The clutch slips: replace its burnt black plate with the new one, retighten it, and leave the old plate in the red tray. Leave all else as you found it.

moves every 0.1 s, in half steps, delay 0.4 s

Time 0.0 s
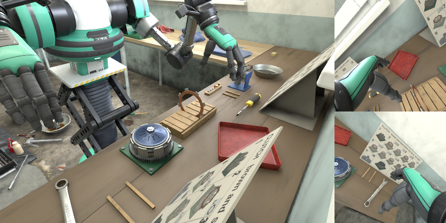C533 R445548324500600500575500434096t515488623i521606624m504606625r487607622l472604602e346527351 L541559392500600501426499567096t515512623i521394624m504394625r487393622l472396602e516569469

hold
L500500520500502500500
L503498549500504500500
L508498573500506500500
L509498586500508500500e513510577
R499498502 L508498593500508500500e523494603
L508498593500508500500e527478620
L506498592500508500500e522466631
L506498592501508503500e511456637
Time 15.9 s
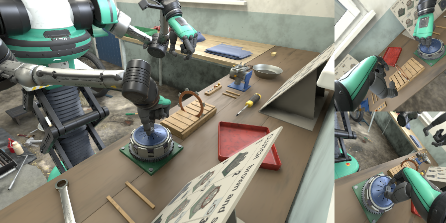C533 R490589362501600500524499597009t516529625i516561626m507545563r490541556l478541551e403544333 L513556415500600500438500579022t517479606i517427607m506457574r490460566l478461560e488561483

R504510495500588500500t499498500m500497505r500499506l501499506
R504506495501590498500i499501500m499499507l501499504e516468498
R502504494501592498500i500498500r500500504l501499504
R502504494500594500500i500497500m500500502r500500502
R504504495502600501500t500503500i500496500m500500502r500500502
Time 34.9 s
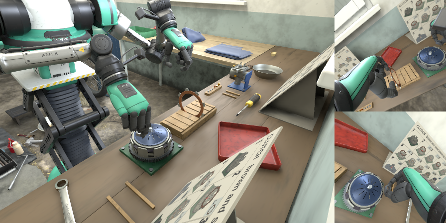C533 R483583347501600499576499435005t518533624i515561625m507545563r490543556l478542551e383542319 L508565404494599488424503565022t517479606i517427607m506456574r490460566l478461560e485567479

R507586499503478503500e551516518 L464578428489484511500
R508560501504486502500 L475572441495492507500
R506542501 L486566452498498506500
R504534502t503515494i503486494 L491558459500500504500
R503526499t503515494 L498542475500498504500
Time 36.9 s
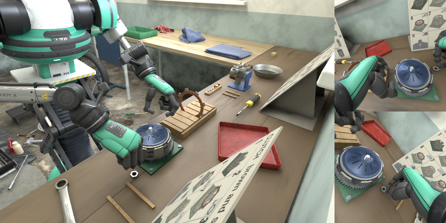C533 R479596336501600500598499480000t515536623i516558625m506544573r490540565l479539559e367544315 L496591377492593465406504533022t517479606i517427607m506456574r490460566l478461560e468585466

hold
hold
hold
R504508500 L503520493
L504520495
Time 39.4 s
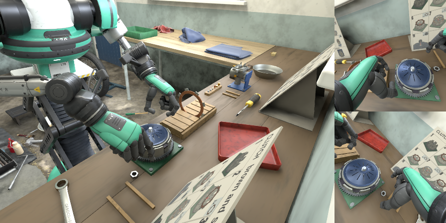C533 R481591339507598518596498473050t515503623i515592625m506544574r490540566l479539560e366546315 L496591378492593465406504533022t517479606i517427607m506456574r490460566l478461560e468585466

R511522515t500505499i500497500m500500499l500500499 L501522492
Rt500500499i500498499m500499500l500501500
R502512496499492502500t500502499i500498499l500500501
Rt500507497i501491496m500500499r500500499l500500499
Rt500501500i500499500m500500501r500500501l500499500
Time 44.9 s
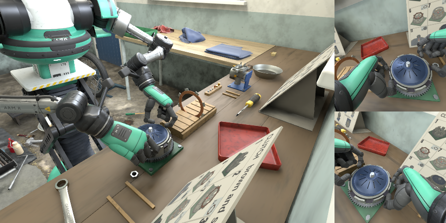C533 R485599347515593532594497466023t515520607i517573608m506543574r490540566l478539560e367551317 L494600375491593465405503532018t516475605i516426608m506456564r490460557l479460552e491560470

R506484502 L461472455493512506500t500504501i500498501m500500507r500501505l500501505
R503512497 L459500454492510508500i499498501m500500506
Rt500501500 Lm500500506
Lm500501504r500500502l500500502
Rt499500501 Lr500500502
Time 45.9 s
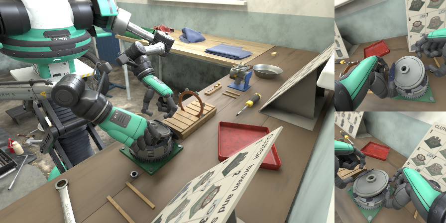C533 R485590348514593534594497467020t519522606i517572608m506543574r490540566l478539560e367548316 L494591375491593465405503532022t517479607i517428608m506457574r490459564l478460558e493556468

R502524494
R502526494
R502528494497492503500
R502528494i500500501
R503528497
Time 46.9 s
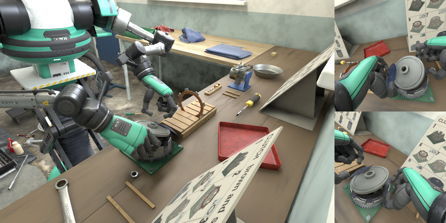C533 R485596347515593533594497467023t516521606i517573608m506543574r490540566l478539560e367551317 L494591374492593465405504532022t517479607i517428608m506457574r490460566l478461560e493556468

R502520501
R502516496
R499512491
R499510491
hold
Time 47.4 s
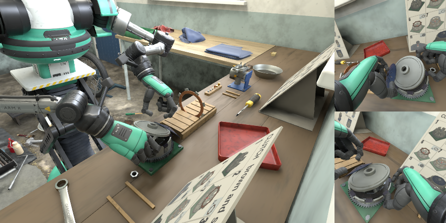C533 R485599347515593532594496467022t516521606i517573608m506543574r490540566l478539560e367552317 L494591374492593465405504532022t517479607i517428608m506457574r490460566l478461560e493556468

hold
R497500488 L457478449490520509500i500499500
R492486473499490502500 L455460444488530512500t500502500i500497500
R491474466 L455464433488538512500
R490468463498488504500 L453480421486542513500
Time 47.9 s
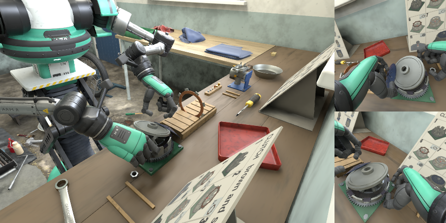C533 R484599346515593532594497467022t516522606i517573608m506543574r490540566l478539560e367552317 L494591375492593465405504532022t517479607i517428608m506457574r490460566l478461560e493556468

R493466466 L453492417486540513500
R494470469497488503500 L452498419486536513500
R500486480 L453508428489528511500e500482576
L452514440
L451510451492512508500
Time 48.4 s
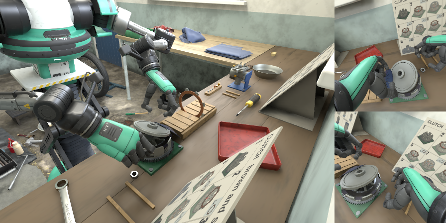C533 R481589337515593533594496467022t516522606i517573608m506543574r490540566l478539560e363548315 L494586368478591465416501553025t517481607i517425608m506457574r490460566l478461560e494553468

R503510499 L457502458
hold
hold
L460508457
L459518454
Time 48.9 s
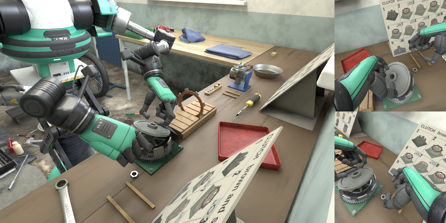C533 R481586335515593533594496467022t516522606i517573608m506543574r490540566l478539560e362547315 L492588364473590465421500561025t517481607i517425608m506457574r490460566l478461560e494554466

L461518455
L462510457t500497500i500503500
L463504460496506505500t500495500i500505500
hold
Li501505500
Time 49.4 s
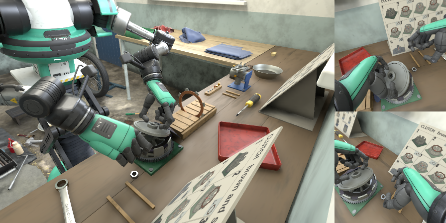C533 R481586335515593532594496467022t516522606i517573608m506543574r490540566l478539560e362547315 L491591362473590465421500561025t517481607i517425608m506457574r490460566l478461560e493555465

Li501505500
L466498463493510506500t500498500i500505500
Lt500498500i500505500
Lt501497500i501505500
Lt501497500i501505500
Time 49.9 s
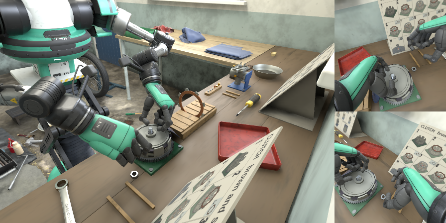C533 R481586335515593532594496467022t516522606i517573608m506543574r490540566l478539560e362547315 L491592362473590465420500560017t517476607i517431608m506457574r490460566l478461560e493556464

Lt501496500i501505500
Lt500496500i500505500
Lt500496500i500505500
Lt500496500i500505500
Lt500496500i501505500
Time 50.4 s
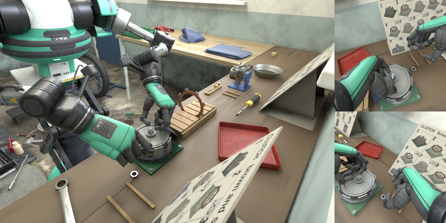C533 R481586335515593532594496467022t516522606i517573608m506543574r490540566l478539560e362547315 L491592362473590465421500561009t518472607i518439608m506457574r490460566l478461560e493556465

Lt500496499i501505499
Lt500496499i500501499
hold
Rt501499502i500501503 Lt500497500
Rt501493511i498509512 Lt500497500
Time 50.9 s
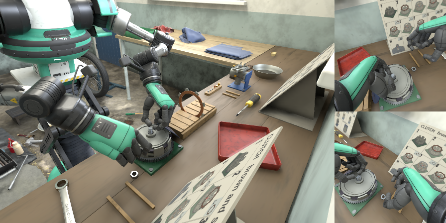C533 R481586335515593532594496467022t516522606i517573608m506543574r490540566l478539560e362547315 L491592362473590465421500561000t518466607i519445609m506457574r490460566l478461560e493556465

Rt501481517i498522516 Lt500502500
Rt500472514i499528511 Lt500500499i500503498m500500499r500500499l501500499
Rt499474506i501518504 Lm500500497r500500497l501499498
Rt499485500i501508500 Li500504498l501500497
Rt498494499i500504500 Lm500500497r500500497
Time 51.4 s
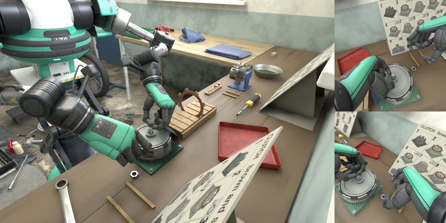C533 R481586335515593532594496467029t517518613i515579617m506543574r490540566l478539560e362547315 L490592362473590465421500561000t517462606i518444608m506457574r490460566l478461560e493556465

Rt498498499 Lt500499500m500500497r500499498l500500498
Lm500500497r500499498
Rt500499500 Lt500496498i501506497l500499499
Lt501494497i502508496m500500498r500499499l500499499
Lt501493497i502509496r500499498l500499498
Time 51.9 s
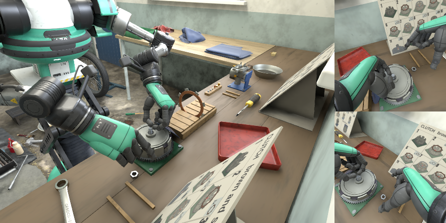C533 R481586335515593533594496467070t516489623i515605624m506543574r490540566l478539560e362547315 L491592362473590465421500561000t518463606i519445608m506457571r490460563l479461557e493556465

Lm500499498
Lt501494497i501507496
Lt501493497i500507496r500500499
Lt501492496i500508495m500500499l500500499
Lt501491496m500500499r500500499
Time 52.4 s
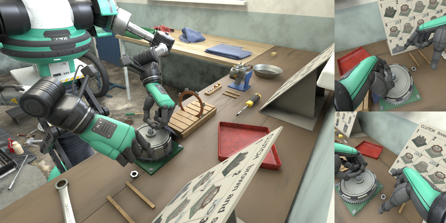C533 R481586335515593532594496467072t515488623i515606624m506543574r490540566l478539560e362547315 L490592362473590465421500561000t518460605i520449607m506456568r490458560l478459554e493556465

Lt501490495i499509495m500500499r500499499
Li501510494m500500499r500499498l501499499
Lt502489494i501511493m500500498
Lt503488493i502512492l500499499
Ll500500499
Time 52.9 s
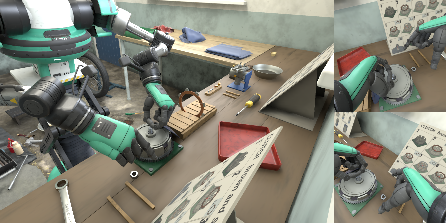C533 R481586335515593532594496467072t515488623i515606624m506543574r490540566l478539560e362547315 L490592362473590465421500561000t517459605i521450607m506456566r490458558l478459553e493556465

Lt503487493m500499499r499500499l500500499
hold
Lr500499499
Lr500499499
hold
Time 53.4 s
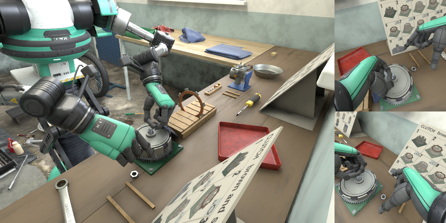C533 R481586335515593532594496467072t515488623i515606624m506543574r490540566l478539560e362547315 L490592362473590465421500561000t517459605i520450607m506456564r490457557l478458552e493556465

hold
hold
hold
hold
hold
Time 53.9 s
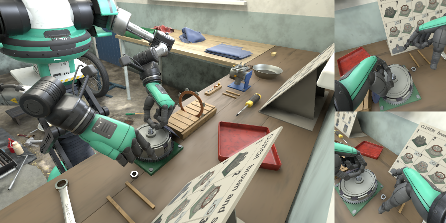C533 R481586335515593532594496467072t515488623i515606624m506543574r490540566l478539560e362547315 L490592362473590465421500561000t517459605i520450607m506455563r490457556l478458551e493556465

Rt500504501i500490502 L468478469t503489494i502511493
Rt500510501i500484502 L469454476t502499499i500499497m500501503r500501502l501501502
Rt500511501i500484501 L472440484497512503500t499515501i498483500m500502507r500502506l501502505
R504510500497490503500t500513500i500488500 L473440493499516502500t499521501i497478500
R504506502498504506500t499512500i500489500 L478442510503520497500t499521502r500501504l500501504
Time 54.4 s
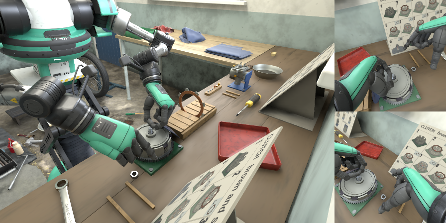C533 R481586335515593532594496467071t515488623i515605624m506543574r490540566l478539560e362547315 L490592362473590465421500561000t517459605i520450607m506455563r490457556l478458551e493556465

R503502508503520508500t500512500i500488500 L482444527508526492500i498489501m500500505r500500502
R501492513509538508500t500513500i500488500e543480501 L481446535509530489500i499495500r500500502l500500502
R497488516511552509500t500511500i500488500e551480502 L479448534509532489500r500500502
R498484519511560511500t500510500i500489500 L480450533513534490500r500500502l500500502
R499486522512564512500t500509500i500495500 L479454528515536489500r500500502
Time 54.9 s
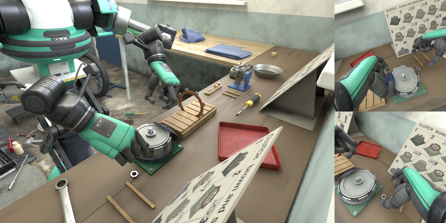C533 R481586336517593533590499457039t515508624i515581626m506543574r490540566l478539560e362547314 L497576376478594472424501565023t516480607i517428608m506457571r490459562l478461557e496546474

R503486523513564510500t500509500i500496500 L479458524515538489500
R505488524515564511500t500502500i500494499l500500499 L481460520515536489500r500501501l501500501
R509490530514564513500t501512497i502482495m500500498r500500498l500500498 L479468508515534491500r500501501
R513492536514564513500t500503500i500499500m500501500r499500500l501500500e651486549 L477478492514532493500
R521498542514564513500t501508499i501495499m500500499r500500499l501500500e660484564 L470492463510530498500
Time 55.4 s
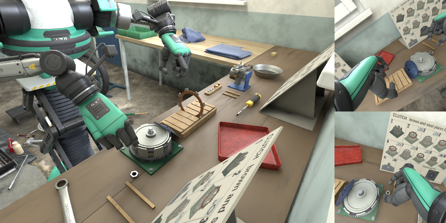C533 R479580341527592530559508420019t515522624i515568626m506543574r490540566l478539560e363545314 L507564399490599489432502573025t516481607i516425608m506457574r490459565l478461559e496537489

R528504547514564513500t500498501i499509502m500500501r500500501 L459506439506526501500
R537508555514564513500e673478600
R543512562514564513500t499497501m500500501e670454612 L454516426
R545514563514562513500e659438622
R544516556513558510500e643432629
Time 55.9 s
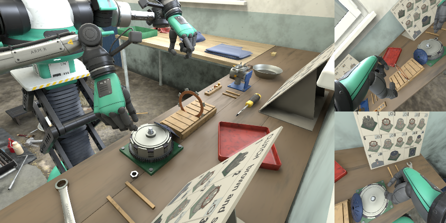C533 R483576352536591520496523403006t516531624i516559624m506544573r490540566l479539559e384546321 L513555416500600499439501579025t516481607i516425608m506457574r490460566l479461560e491530502

R534524538509546508500e617446624
R525530522508534506500e593462614
R518534510507524503500e576470602
R512536503506516502500e565474593
R507524499e556478583
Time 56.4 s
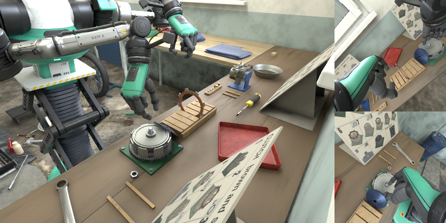C533 R492578366537592510448530420012t515528625i516565625m506544574r490540566l479539559e405538334 L513555416500600499438501579025t516481607i516425608m506457574r490460566l479461560e491530502

hold
hold
hold
hold
hold
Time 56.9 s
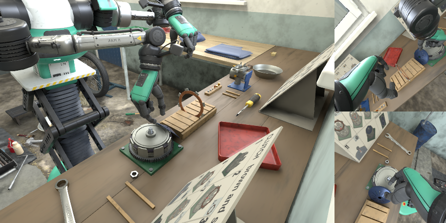C533 R495584369536593508435531431012t515528625i516565625m506544574r490540566l479539559e412535341 L513555416500600499438501579025t516481607i516425608m506457574r490460566l479461560e491530501

R503508493
L450518424
hold
hold
L451516427
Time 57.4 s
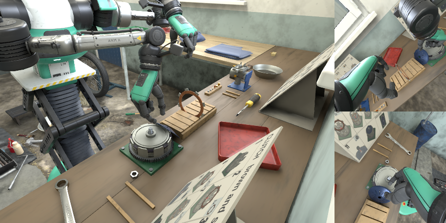C533 R495584369536593508435531430012t515528625i516565625m506544574r490540566l479539559e412535341 L513555416500600499438501579025t516481607i516425608m506457574r490460566l479461560e491530501

hold
R505508493
R509510493501498503500
R513510495500494504500
R514510497500494504500
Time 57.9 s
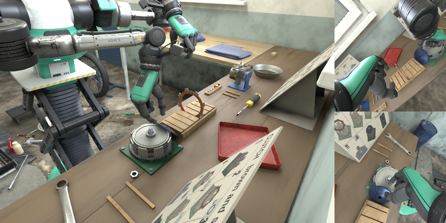C533 R495584369536593508435531430012t515528625i516565625m506544574r490540566l479539559e412535341 L513556416500600499438501579025t516481607i516425608m506457574r490460566l479461560e491530501

R511512496501496503500
R504516495
R502518494499500502500
R502518494
R502518496499500502500
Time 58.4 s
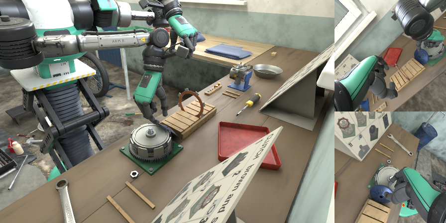C533 R497585369533594509437529428012t515528625i516565625m506544574r490540566l479539559e414534343 L514556416500600499438501579025t516481607i516425608m506457574r490460566l479461560e491530501

R502518496
R502516494
R504516495
R505518498
R504514500503500499500
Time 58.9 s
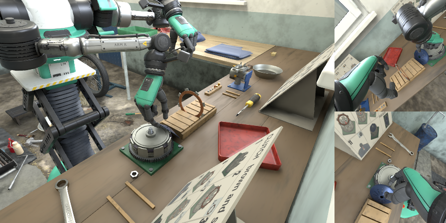C533 R497588370532594508437527428012t515528625i516565625m506544574r490540566l479539559e415536345 L514556416500600499438501579025t516481607i516425608m506457574r490460566l479461560e491530501

R506508501506500496500
R506504501510500491500t500501500
R506500501514500488500
R504498500516500487500t500503500i500498501e527484544
R504500500519500486500t500505499i500498500e525476537
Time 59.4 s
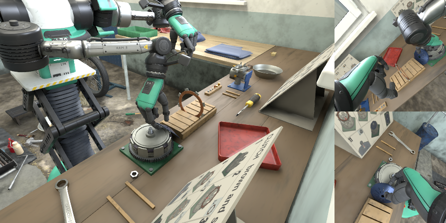C533 R498590370533594509437529428012t515528625i516565625m506544574r490540566l479539559e415537346 L514556416500600499438501579025t516481607i516425608m506457574r490460566l479461560e491530501

R505502498520500485500t501509498i501493498m500500497r500500498l500500498
R505504498520500485500t501514496i501488496r500500497l500500497e525486533
R505504498519500486500t501509498i501492498m500500497l501500497
R504506495515500489500t500508498i501492498m500500497r500500497l501500497
R502510496512500492500t500501500i500499500m500500497r500500497
